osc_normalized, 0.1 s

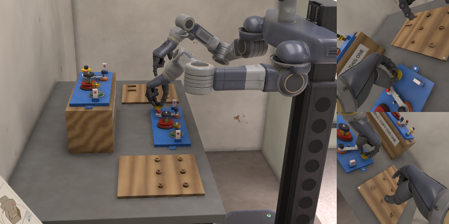R 447 -300 114, 0 0 -100, 91 42 0, 40, tips 15 9 124, 15 84 125, 7 44 74, -10 40 66, -21 39 60. L 482 -123 43, 0 0 -100, -86 51 0, 16, tips 14 -30 124, 25 -60 126, 6 -61 126, -10 -43 56, -22 -42 51. Base. Camera 588 1461 693, -9 -91 -40, -100 9 2

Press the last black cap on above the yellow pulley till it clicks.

[0.000, 0.000, 0.000, 0.000, 0.000, 0.000, 0.18, 0.000, 0.000, 0.000, 0.000, 0.000, 0.000, 0.000, 0.000, 0.000, 0.000, 0.000, 0.000, 0.000, 0.000, 0.000, 0.000, 0.000, 0.000, 0.000, 0.000, 0.000, 0.39, 0.006, -0.010, 0.000, 0.000, 0.005, 0.006, 0.000, 0.000, 0.000, 0.000, -0.006, 0.000, 0.000, -0.006, -0.006, 0.000, 0.000, 0.000]
